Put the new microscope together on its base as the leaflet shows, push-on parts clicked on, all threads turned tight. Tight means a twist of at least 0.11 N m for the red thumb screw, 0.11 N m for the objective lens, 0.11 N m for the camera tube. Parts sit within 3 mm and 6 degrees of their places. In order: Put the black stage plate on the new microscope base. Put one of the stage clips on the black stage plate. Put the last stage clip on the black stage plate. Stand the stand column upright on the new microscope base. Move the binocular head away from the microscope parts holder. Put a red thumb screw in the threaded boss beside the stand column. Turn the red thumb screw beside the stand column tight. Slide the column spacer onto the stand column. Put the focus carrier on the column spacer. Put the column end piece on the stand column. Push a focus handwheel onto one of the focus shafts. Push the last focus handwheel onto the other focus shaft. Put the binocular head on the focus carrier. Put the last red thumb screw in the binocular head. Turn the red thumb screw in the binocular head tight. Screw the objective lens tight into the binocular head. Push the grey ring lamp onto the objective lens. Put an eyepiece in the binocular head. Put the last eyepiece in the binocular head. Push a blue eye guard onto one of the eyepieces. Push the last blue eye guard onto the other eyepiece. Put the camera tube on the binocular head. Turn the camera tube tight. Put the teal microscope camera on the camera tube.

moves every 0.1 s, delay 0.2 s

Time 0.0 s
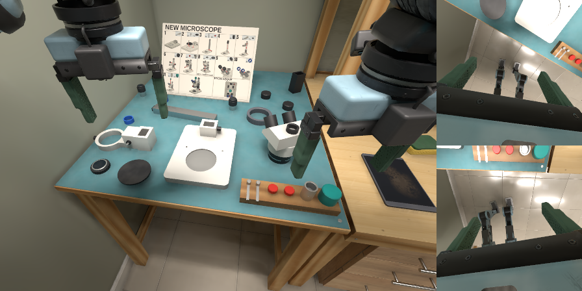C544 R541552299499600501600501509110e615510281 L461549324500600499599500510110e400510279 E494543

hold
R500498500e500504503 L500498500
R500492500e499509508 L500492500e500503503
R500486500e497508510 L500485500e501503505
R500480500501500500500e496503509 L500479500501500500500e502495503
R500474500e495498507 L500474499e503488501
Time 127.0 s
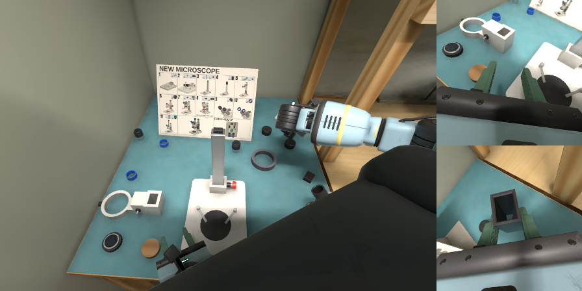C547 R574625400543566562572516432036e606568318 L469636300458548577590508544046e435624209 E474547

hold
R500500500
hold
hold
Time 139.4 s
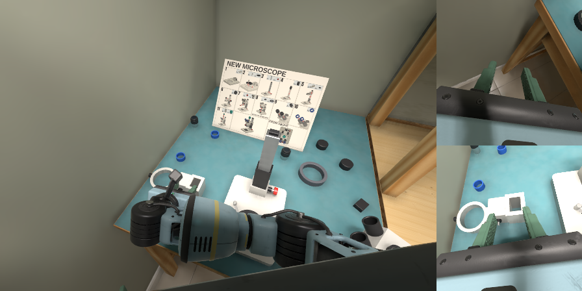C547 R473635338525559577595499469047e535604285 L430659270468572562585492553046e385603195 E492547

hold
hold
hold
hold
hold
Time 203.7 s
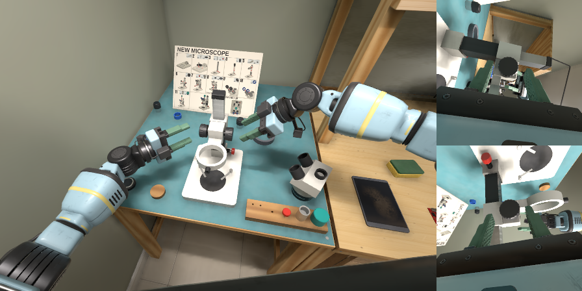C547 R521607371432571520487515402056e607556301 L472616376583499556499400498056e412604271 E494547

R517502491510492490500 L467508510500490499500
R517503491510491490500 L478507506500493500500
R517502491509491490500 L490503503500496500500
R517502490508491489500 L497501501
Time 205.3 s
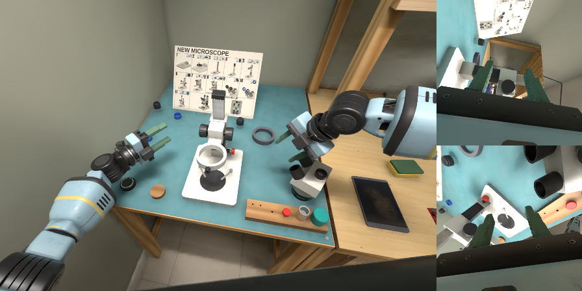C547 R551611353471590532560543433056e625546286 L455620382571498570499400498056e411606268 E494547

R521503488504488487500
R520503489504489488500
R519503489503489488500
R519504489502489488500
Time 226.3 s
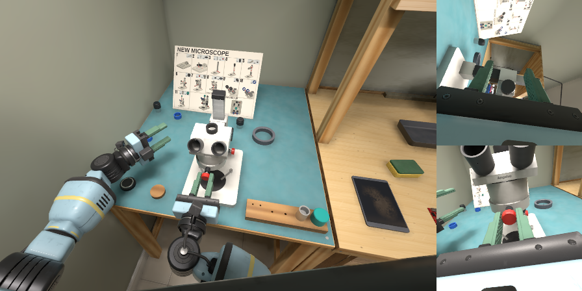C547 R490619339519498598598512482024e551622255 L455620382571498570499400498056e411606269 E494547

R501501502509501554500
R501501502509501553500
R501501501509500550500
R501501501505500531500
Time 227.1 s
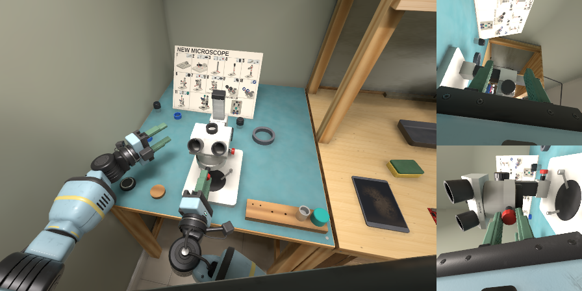C547 R491619339519497598524597498024e549623251 L455620382571498570499400498056e411606269 E494547

R499500497e500500501
R499500496
hold
hold
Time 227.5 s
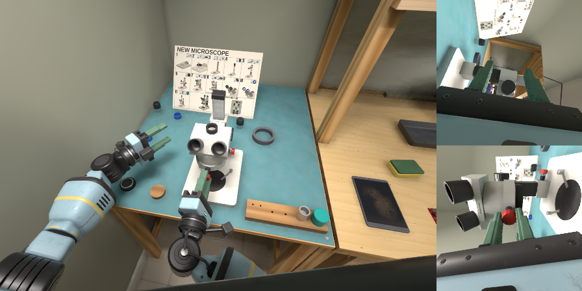C547 R491619338519497598524597498024e550622251 L455620382571498570499400499056e411606268 E494547

R499500497499500499512
hold
R499500497499501500500
hold
hold
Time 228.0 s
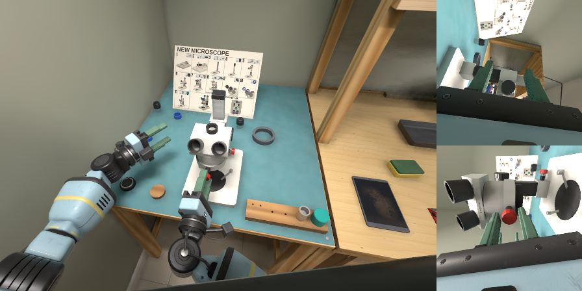C547 R491619338519498598525597497036e550623251 L455620382571498570499400498056e411606268 E494547

R501501503
R501501505499500496500
R501501504496500478500
R501500501492500458500
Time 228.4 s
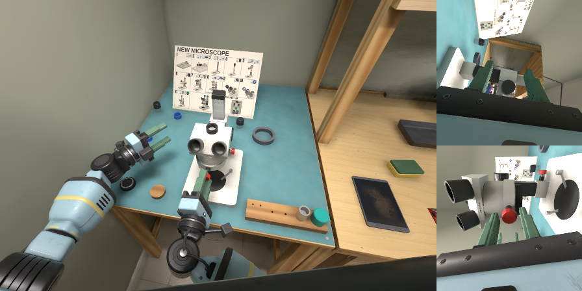C547 R491619338520498598525597497036e549622251 L455620382571498570499400498056e411606268 E494547

R500500500490500449500
R499500500490501448500e503499508
R500500500490501448500
R500500500490501448500
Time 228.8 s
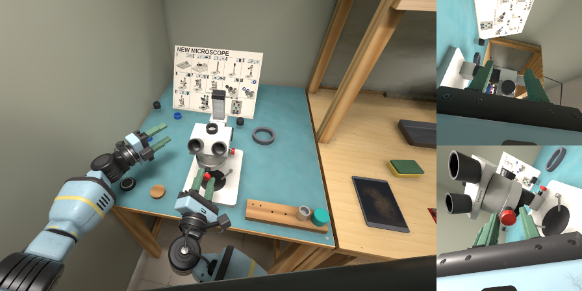C547 R491619339519498598576563486036e550622254 L455620382571498570499400498056e411606268 E494547

R500499500490501447500e503497508
R500500500489501447500
R500500500489501447500
R500501500489500447500
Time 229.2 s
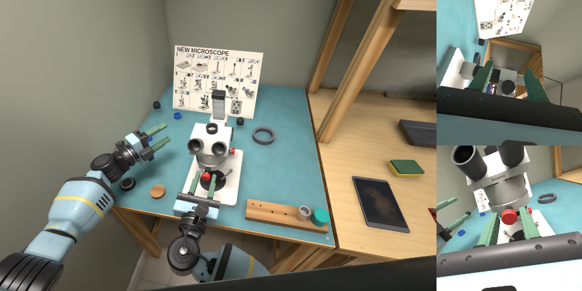C547 R491619339520498598597489480036e551621257 L455620382571498570499400498056e411606268 E494547

R500501500490500448500e504498510
R500500500490501448500
R500500500490501448500
R500500500490500448500e503496510
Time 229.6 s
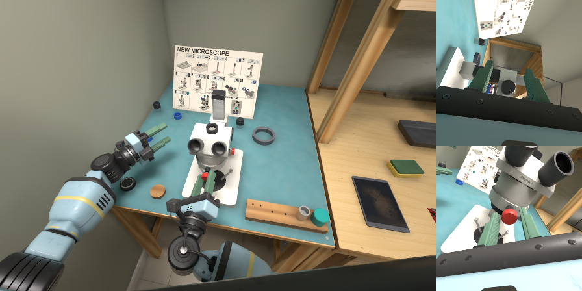C547 R491619339520498598559420487036e553620260 L455620382571498570499400498056e411606268 E494547

R500499500490500447500
R500500500490501447500
R500500500490501447500e502496512
R500500500490501447500
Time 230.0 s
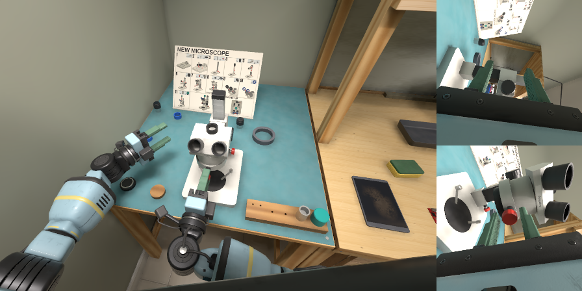C547 R491619339520498598484401501036e554619264 L455620382571498570499400498056e411606268 E494547

R500499500490501448500
R500500500489501447500
R500500500490500447500e503493514
R500500500490500447500
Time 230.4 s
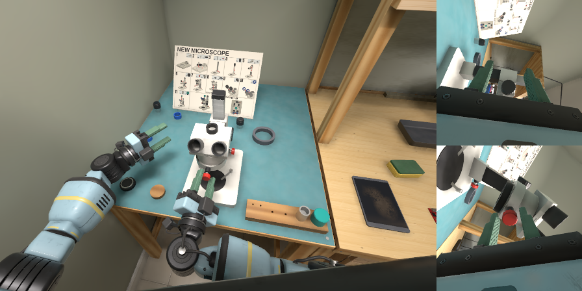C547 R491619339520498598419443515036e555617269 L455620382571498570499400498056e411606268 E494547

R500500501490501448500
R500500500490501448500
R500500500490501448500e501491515
R500500500489501447500
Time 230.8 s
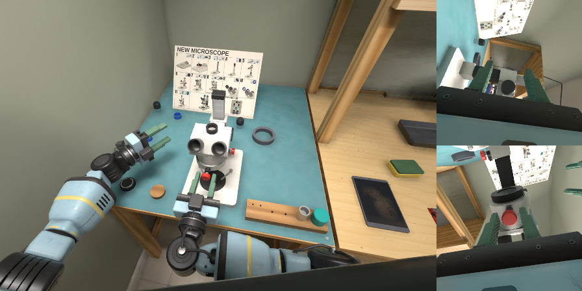C547 R491619339520498598404521520036e556614274 L455620382571498570499400498056e411606268 E494547

R500500501489501447500
R500501500490500451500
R500500500494500470500
R500500500498500489500
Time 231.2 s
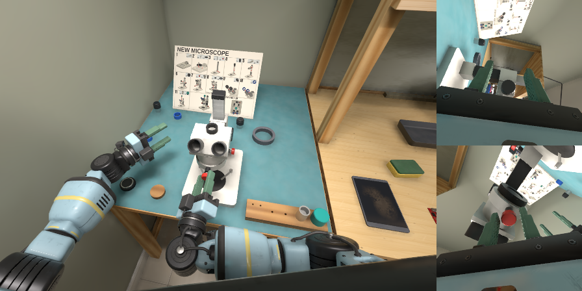C547 R491619339520498598448585512036e556610281 L455620382571498570499400498056e411606268 E494547

hold
hold
R500500500500500501484
hold
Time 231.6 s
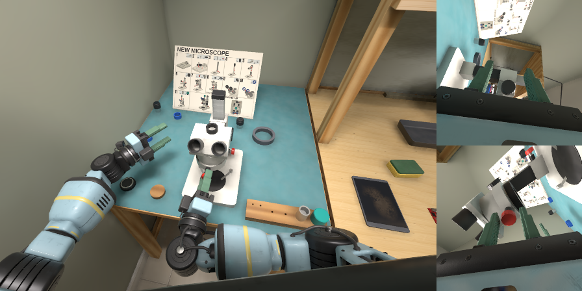C547 R491619339519498598465593509036e556609281 L455620382571498570499400498056e411606268 E494547

R500500500500500500500
hold
R500501500501500503500
R500500500504500522500
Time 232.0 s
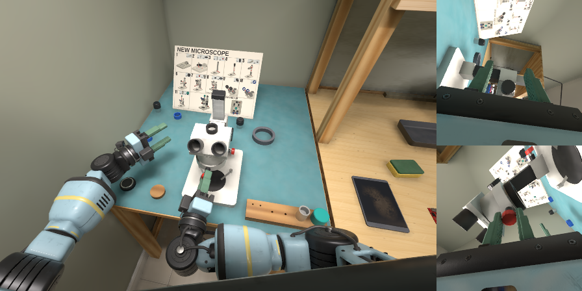C547 R491619339520498598464593509025e556609282 L455620382571498570499400498056e411606268 E494547

R500500500508499542500
R500500500510499551500e500508488
R500500500510500553500
R500500500510500553500
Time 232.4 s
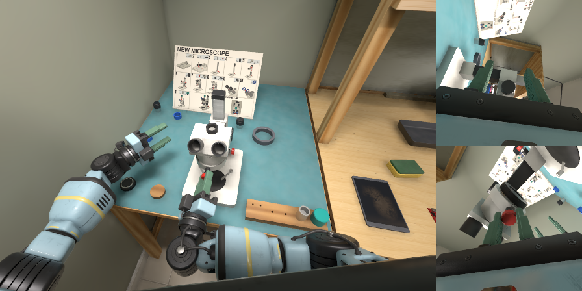C547 R491619339519498598430569515025e557612278 L455620382571498570499400498056e411606268 E494547

R500500500510500553500
R500500500510500552500e497507488
R500500500510501552500
R501500500510501553500
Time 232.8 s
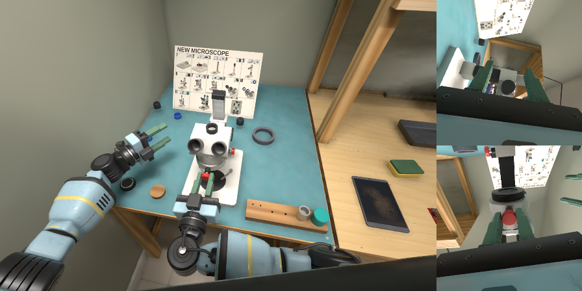C547 R491619339519498598403486518025e556616272 L455620382571498570499400498056e411606268 E494547

R501501500510500553500e497505489
R501501500510500552500
R501501500509500553500
R501501500509500553500
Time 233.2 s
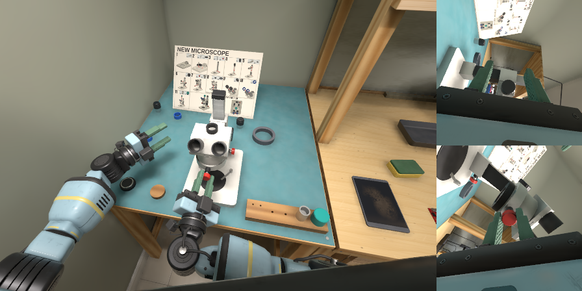C547 R491619339519497598435425511025e555618267 L455620382571498570499400498056e411606268 E494547

R501501500509500553500e496503491
R500501500509500553500
R500501500509500553500
R501501500509500553500
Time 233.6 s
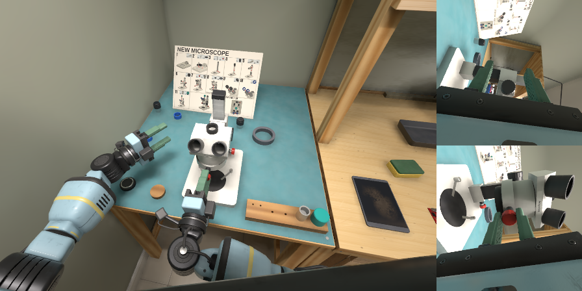C547 R491619339519497598508400496025e554620262 L455620382571498570499400498056e411606268 E494547

R501501500509499553500e498503492
R500501500509499553500
R500501500510500552500
R500501500510500553500e497502493
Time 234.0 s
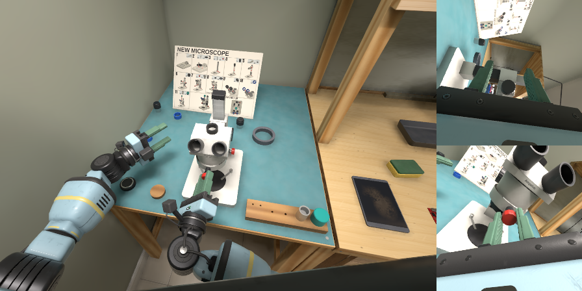C547 R491619339519498598576437484025e552621258 L455620382571498570499400498056e411606268 E494547

R500501500510500552500
R501501500510500552500
R500501500510500553500
R500501500510500553500e498501495
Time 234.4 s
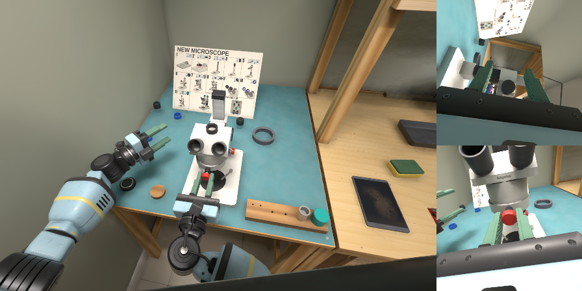C547 R491619339519498598597513481025e551622254 L455620382571498570499400498056e411606268 E494547

R500501500509500553500
R500501500509500553500
R500501500509500549500
R500501500505500531500
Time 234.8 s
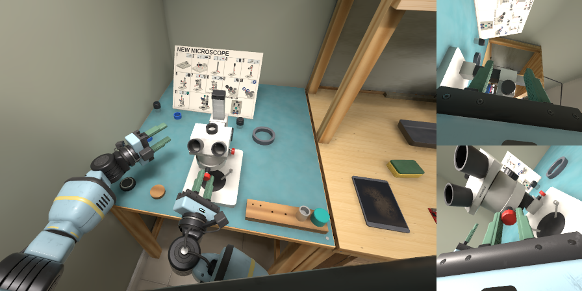C547 R491619339519498598558581490025e550622252 L455620382571498570499400498056e411606268 E494547

R500501500501500511500
hold
hold
R500501500499501500511
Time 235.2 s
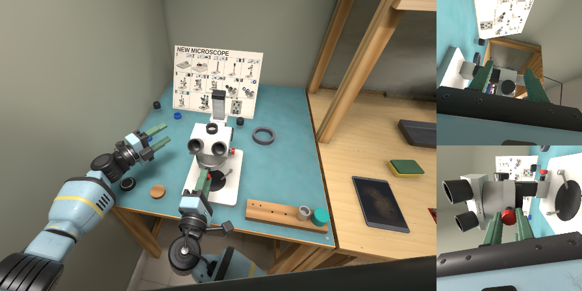C547 R491619339519498598525597497025e549623250 L455620382571498570499400498056e411606268 E494547

hold
hold
hold
hold
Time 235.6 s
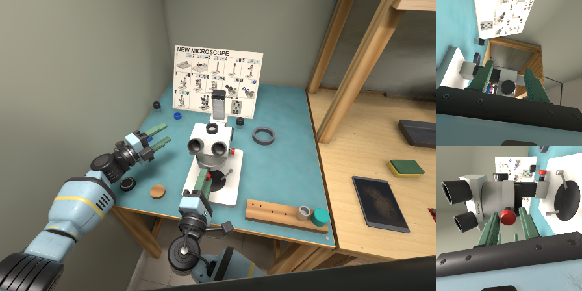C547 R491619339520498598524597497036e549622250 L455620382571498570499400498056e411606268 E494547

hold
R500500501500500496500
R500500501496500478500e504499506
R500500500492500458500
R500499500490500449500
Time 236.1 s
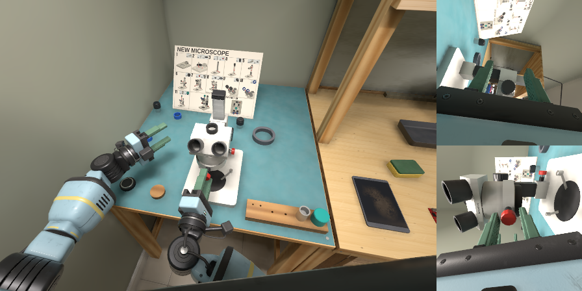C547 R491619339520498598531595496036e549622251 L455620382571498570499400498056e411606268 E494547

R500500500490501448500
R500500500490501448500e503498508
R500501500489501448500
R500500500489501448500
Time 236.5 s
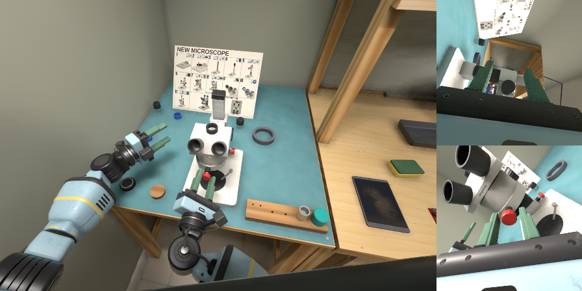C547 R491619339520498598591538483036e551622254 L455620382571498570499400498056e411606268 E494547

R500500500489500447500
R500500500490500447500e504498510
R500500500490501447500
R500500500490501448500
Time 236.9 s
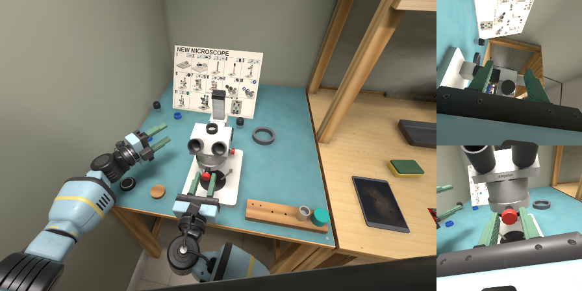C547 R491619339520499598593468481036e552621257 L455620382571498570499400498056e411606268 E494547

R500500500490500448500
R500500500490500448500e504496511
R500500500490501448500
R500500501490501447500
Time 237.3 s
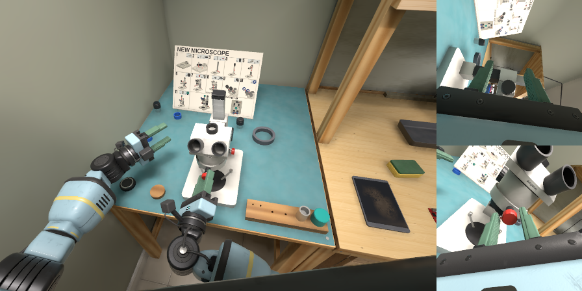C547 R491619339520498598542410490036e553620261 L455620382571498570499400498056e411606268 E494547

R500501500490501447500
R500499500490501448500e504496512
R500500500490501448500
R500500500490500447500
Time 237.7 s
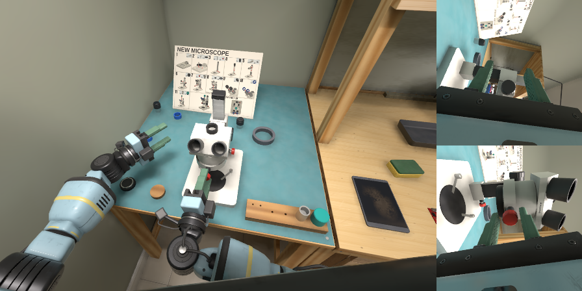C547 R491619339520498598456411507036e554618265 L455620382571498570499400498056e411606268 E494547

R500500500489500447500
R500499500490501448500e502493513
R500500500490501447500
R500500500490501448500
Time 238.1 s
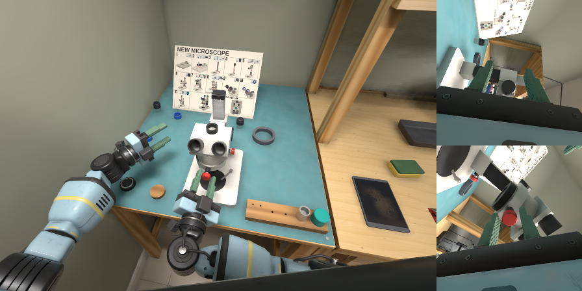C547 R491619339520498598409461517036e555616270 L455620382571498570499400498056e411606268 E494547

R500501500490501448500
R500500500490500448500e502491515
R500500500489500447500
R500500500489501447500
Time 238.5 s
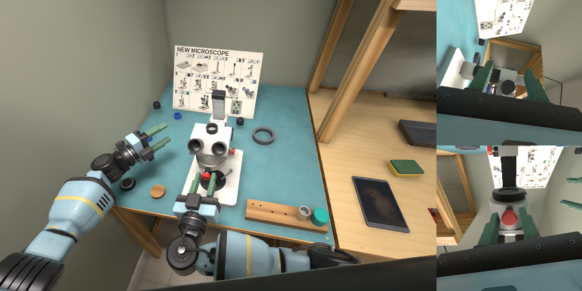C547 R491619339520497598410539519036e556613276 L455620382571498570499400498056e411606268 E494547

R500501500491501451500
R499500500494500469500
R500500500
R500500500500500499500
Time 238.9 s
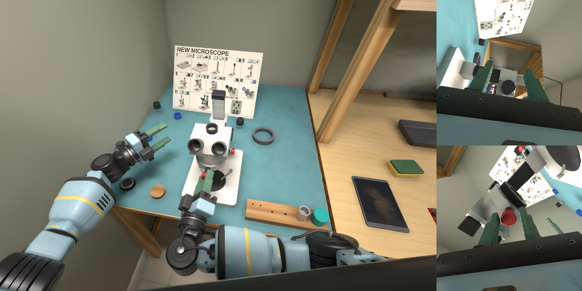C547 R491619339519498598463593509036e556610281 L455620382571498570499400498056e411606268 E494547

hold
R500500500500500500500
hold
R500500500500500500484
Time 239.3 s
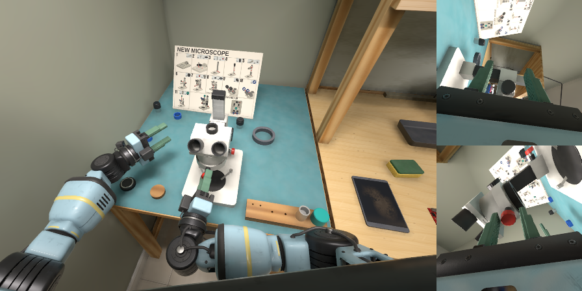C547 R491619339519498598464593509036e556610281 L455620382571498570499400498056e411606268 E494547

R500500500
hold
hold
R500501500500500504500
R500501500504500522500
